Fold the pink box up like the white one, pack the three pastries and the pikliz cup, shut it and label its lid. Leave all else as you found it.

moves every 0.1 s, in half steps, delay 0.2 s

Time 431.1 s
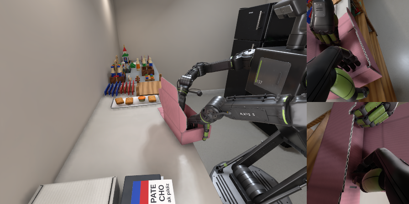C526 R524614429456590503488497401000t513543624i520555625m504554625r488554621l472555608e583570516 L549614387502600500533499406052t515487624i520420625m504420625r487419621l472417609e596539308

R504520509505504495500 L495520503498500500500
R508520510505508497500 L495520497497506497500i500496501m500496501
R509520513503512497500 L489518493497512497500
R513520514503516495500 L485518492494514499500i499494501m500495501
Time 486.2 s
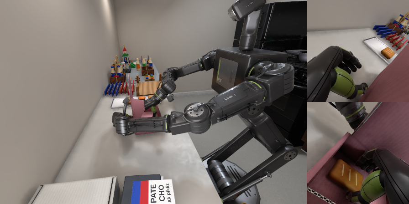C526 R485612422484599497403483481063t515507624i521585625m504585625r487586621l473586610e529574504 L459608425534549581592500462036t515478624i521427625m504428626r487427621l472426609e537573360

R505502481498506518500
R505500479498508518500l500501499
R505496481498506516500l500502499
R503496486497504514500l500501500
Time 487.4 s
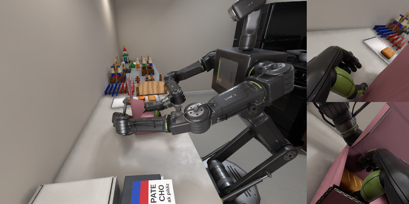C526 R483610416448585494416447489063t515508624i521586625m504586625r487586621l473589609e531580499 L459608425534549581592500462036t515478624i521427625m504428626r487427621l472426609e537573360

R500480502
R514456503501500494500l499502499
R524438504503500480500e484464500
R532432504503502472500l499503499e481458495
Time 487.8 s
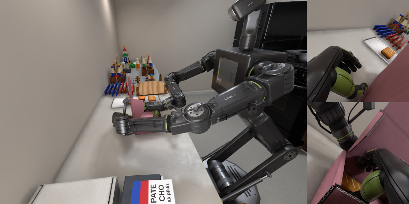C526 R481607416439579492422438490063t515508624i521586625m504586625r487586621l473587610e531582499 L459608425534549581592500462036t515478624i521427625m504428626r487427621l472426609e537573360

R533438506505500470500e483462492
R530452503504500474500e487470493
R520468503502500484500
hold
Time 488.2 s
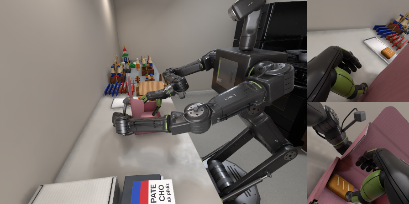C526 R488594417455589495411455488063t515508624i521586625m504586625r487586621l473587610e528574498 L459608425534549581592500462036t515478624i521427625m504428626r487427621l472426609e537573360

hold
hold
hold
R502496535501500496500t500495500i500505500m500505500r500505501l500506498 L502498500
R499494572502500490500 L500498500
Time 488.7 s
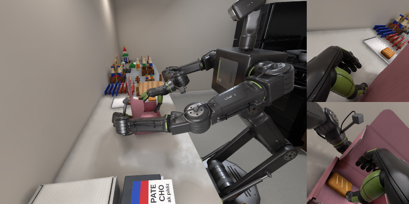C526 R490591417460591495409459488063t515508624i521586625m504586625r487586621l473587610e527571498 L459608425534549581592500462036t515478624i521427625m504428626r487427621l472426609e537573361

R497494596501502488500 L501496502500502500500
R497494604501502486500t500499500e529486598
R496494608501500486500e537480600 L504496501500500500500
R496492606501500486500e544480595
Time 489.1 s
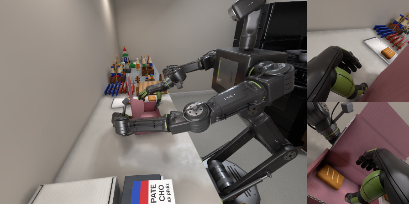C526 R490591430465594496407465488072t515504625i521590625m504590625r487591622l473591608e530571510 L458609425534549580592500461036t515478624i521427625m504428626r487427621l472426609e536572362

R497494604501502486500e550480589
R495494604501502486500e556476584
R483500601503502486500e555474576
R470506598503502486500e550480558
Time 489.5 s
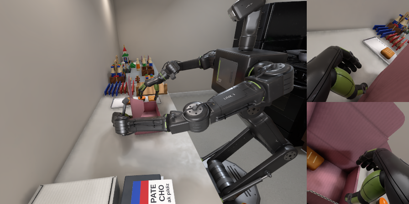C526 R489590453475597497404475489072t515503625i521590625m504590625r487591622l473592608e539566531 L458608425534549580592499461036t515478624i521427625m504428626r487427621l472426609e536573362

R450516585501502486500
R435524572501500486500
R423528561503500488500
R418530556503502488500
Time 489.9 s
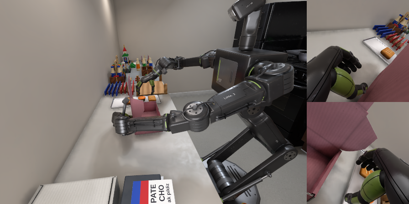C526 R482592475486599498402486489072t515503625i521590625m504590625r487591622l473592608e549562544 L458608425534549580592499461036t515478624i521427625m504428626r487427621l472426609e536572362

R417532554502502490500
R420530550502500490500
R432526543502500492500
R447520532501502494500
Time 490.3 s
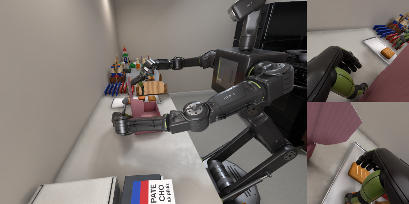C526 R465599488495600500401495490072t515503625i521590625m504590625r487591622l473592608e547563542 L458608425534549580592499461036t515478624i521427625m504428626r487427621l472426609e536572362

R471510516
hold
hold
hold
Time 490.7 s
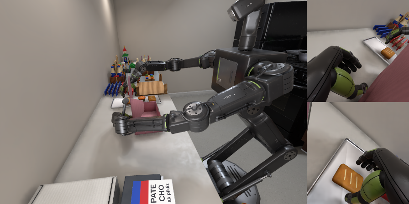C526 R453604496501600500400501490072t515503625i521590625m504590625r487591622l473592608e542564536 L458608425534549580592499461036t515478624i521427625m504428626r487427621l472426609e536572362

hold
hold
R501498496
L503498497
R503496497
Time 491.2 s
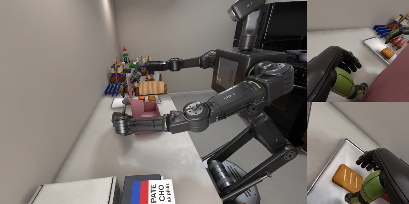C526 R453604496500600500400500490072t515503625i521590625m504590625r487591622l473592608e543564537 L458608425534549580592499461036t515478624i521427625m504428626r487427621l472426609e536572362

R503496497
hold
hold
R499518496500504500500
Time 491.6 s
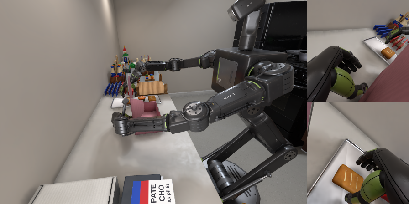C526 R453604495500600500400500490072t515503625i521590625m504590625r487591622l473592608e542564536 L458609425534549580592499461036t515478624i521427625m504428626r487427621l472426609e536572362

R496538493500510500500e493510488
R498542493
R499528496
R502516499
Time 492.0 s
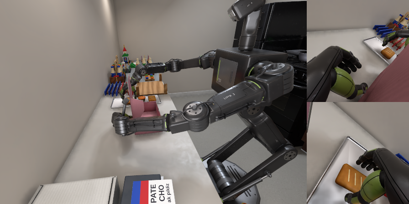C526 R452609494501600500400501495072t515503625i521590625m504590625r487591622l473592608e542565535 L458609425534549580592499461036t515478624i521427625m504428626r487427621l472426609e536572362

hold
hold
hold
hold
Rt500505500i500493500m500494500r500495500l500494501
